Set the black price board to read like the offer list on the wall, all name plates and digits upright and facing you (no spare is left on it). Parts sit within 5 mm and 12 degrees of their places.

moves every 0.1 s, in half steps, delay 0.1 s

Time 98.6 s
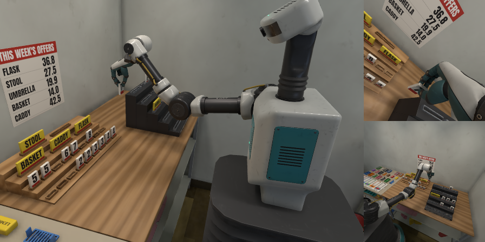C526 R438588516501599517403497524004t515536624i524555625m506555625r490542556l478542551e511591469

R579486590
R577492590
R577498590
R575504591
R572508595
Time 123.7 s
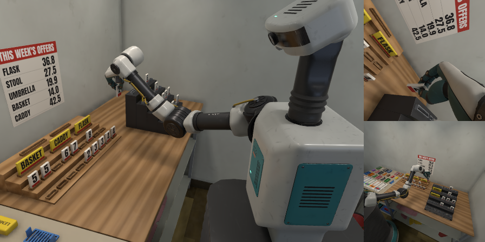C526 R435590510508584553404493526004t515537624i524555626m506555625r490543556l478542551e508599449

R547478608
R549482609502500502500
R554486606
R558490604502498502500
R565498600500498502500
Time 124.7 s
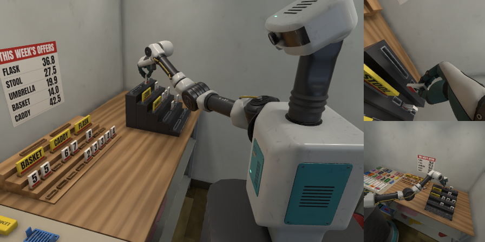C526 R463590560506585552403492524004t515537624i524555626m506555625r490543556l478542551e525580470

R530550514
R514534503
R503514494500500500500
hold
hold
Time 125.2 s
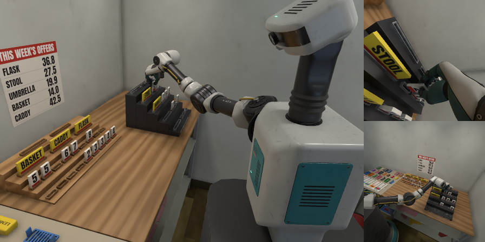C526 R469601565506586550403493523004t515537624i524555626m506555625r489543556l478542551e533584474

hold
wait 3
R503498493
hold
R505496495i498492497
R505494497500500500500
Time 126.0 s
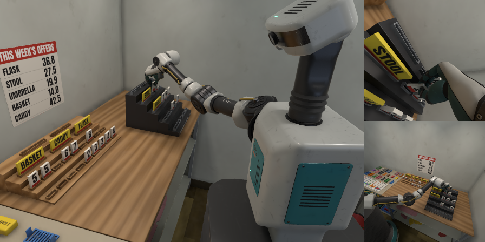C526 R469601565506586550403493523004t515537624i524555626m506555625r490543556l478542551e533585474

hold
hold
R503500493500498498500
R503504493
R503508493500498498500
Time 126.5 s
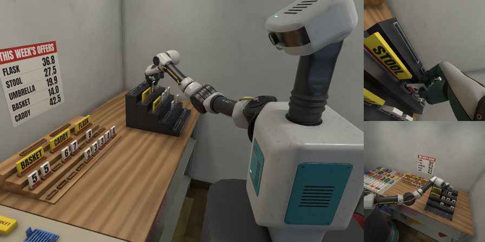C526 R469601565506586550403493523004t515537624i524554626m506555625r490543556l478542551e533584474

R505510495
R505512495
R505510497
hold
hold
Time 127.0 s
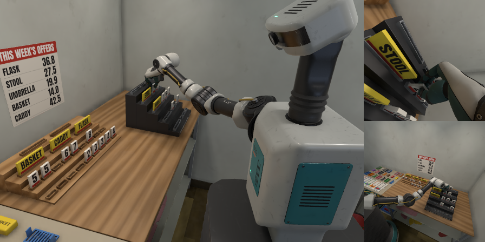C526 R469605565506586550403494522004t515537624i524555626m506555625r490543556l478542551e534586474

R503496494
hold
hold
R503498494t501506499i499496499m500497499
R503500494t501500500i500499500m500499500
Rt500498500i500502500m500502500
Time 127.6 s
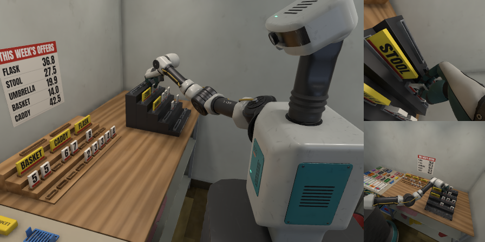C526 R469605565506586550403494522004t515536624i524555626m506555625r490543556l478542551e534586474

Rt500496500i500504500m500504500
R505486495t500494499i501512500m500509499r500499502l500499501
R503474494t500495500i499508500m500507500r501497503l500500503
R500456490498500500500t500498500m500504500r500499505l500499504
R492452478i499500499r500499503
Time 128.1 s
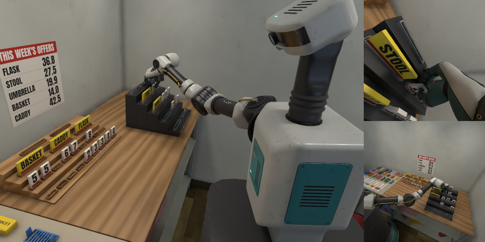C526 R469604565506586550403494522019t515530624i525564626m506563625r490542558l478541552e534586474

R476454455496500499500r500500502l501498504
R460464430494500501500r500500502
R447474411490502500500r500500502l501499503
R441480402490502500500r500500502
R436486395487500502500r500500502l500500502
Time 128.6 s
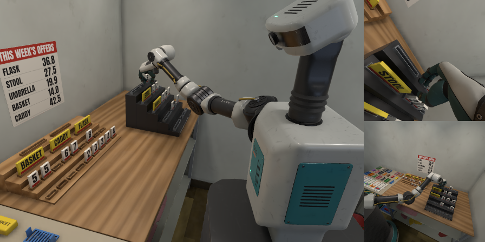C526 R462595553506588546403495523020t515530624i524564625m506564625r490541562l479539558e528586471

R438492395489500502500r500500502
R440500395487500502500r500500502
R441504393489500502500
R443508394489500502500
R444512394489500502500
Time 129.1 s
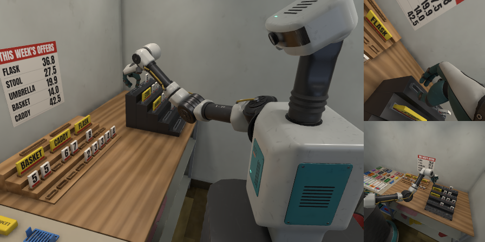C526 R446595528505592538403496523020t515530624i524564625m506564625r490541565l478539560e519592463

R444514394489500502500
R446516394489500502500
R447518392489500502500
R449520393489500502500
R449522393489498502500
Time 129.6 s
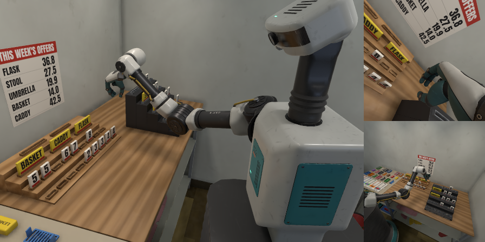C526 R432599502504595530403497524020t515530624i524564625m506564625r490541565l478539560e510599450

R451522393489498502500
R451522393489500504500
R453522394491500504500
R453522392491500504500
R453524390489498504500
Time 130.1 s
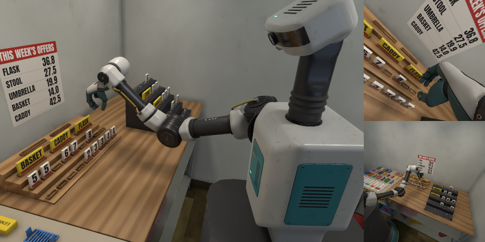C526 R420606476501598521403496524020t515530624i524564625m506564625r490541565l478539560e502604434

R455522390489500504500
R455524390489500502500
R457522390491500504500
R457522390491498504500
R460524389491500504500
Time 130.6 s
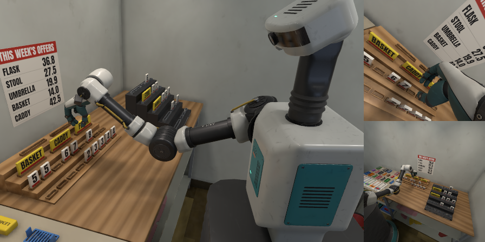C526 R408612449499599513403496524020t515530624i524564625m506564625r490541565l478539560e496607417

R458524388489500504500
R460524389489500504500
R459524391491498504500
R462526389491500504500
R463528391491500504500
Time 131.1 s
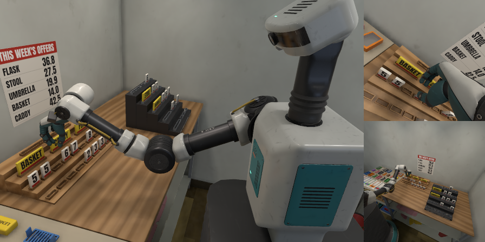C526 R397619422496600505403495524020t515530624i524564625m506564625r490541565l478539560e494606400

R467532402491500504500
R474536420
R485532450497500504500
R495526475
R501514494
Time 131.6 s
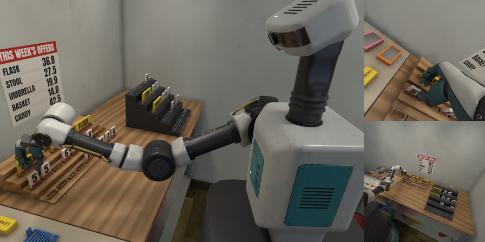C526 R390628401493600499403494524020t515530624i524564625m506564625r490541565l478539560e493603389

R502504498
hold
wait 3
R502496502
hold
hold
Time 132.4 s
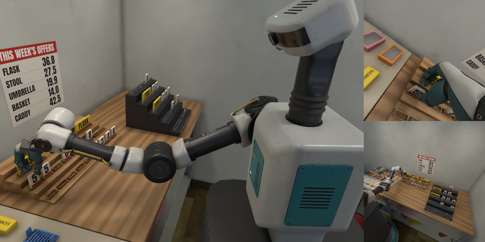C526 R389630400492600499403493524020t515530624i524564625m506564625r490541565l478539560e494604389

hold
R502506498
R502516498498500500500t500505500i500496500m500495500
R504522501
R502518500t500505500i500496500m500495500
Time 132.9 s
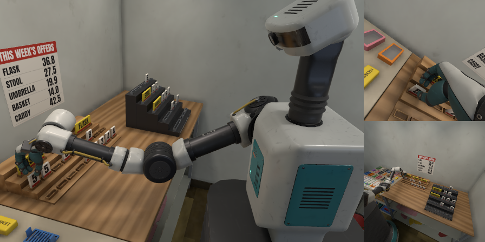C526 R389632401493600498403493524015t515532624i524562625m506561625r490541565l478539560e494604389

R502510498t500505500i500496500m500495500
R502504498t500505500i500496500m500495500
R502500498t500505500i500496500m500494500
Rt500500499i500496500m500500499
Rt501504499i499500500m500498499
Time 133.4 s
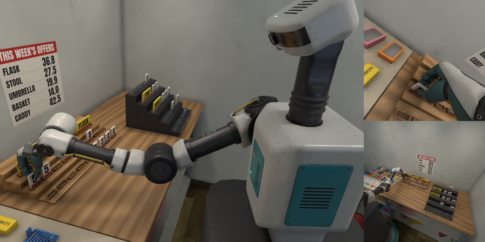C526 R389635401492600498403493524005t515536625i524557625m507556626r490541565l478539560e494605389

R502496498t501509497i499499499m499496498r500500499l501500498
R502486498t501514496i499497498m499494497r500500497
R503472496i499495498m499493497l501500497
R509450494r500500497
R520434493498498502500r500500497l501500497
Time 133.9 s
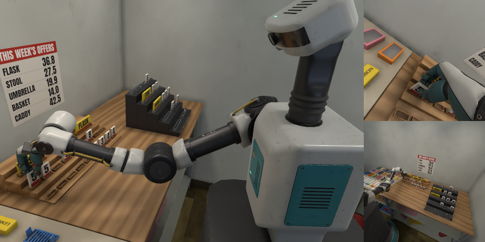C526 R390633401493600498403494524004t515538624i524557625m506556626r490541563l479539558e494605389

R532434512
R542446536498498500500i499494498r500500497l500500498
R548460570498498500500l500500498
R552470593r500501497l500500498
R552474605
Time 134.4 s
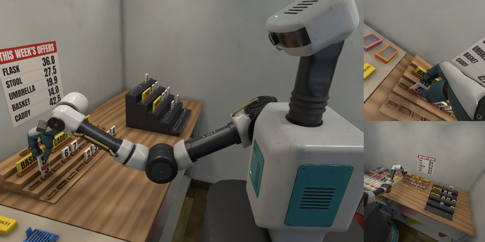C526 R398620409492600496403493523004t515538625i523557625m506556626r490540559l479539554e495608393

R551476607l500501498
R554474606
R556476602t500511496r499501499l500501499
R559474600502500498500
R559474600
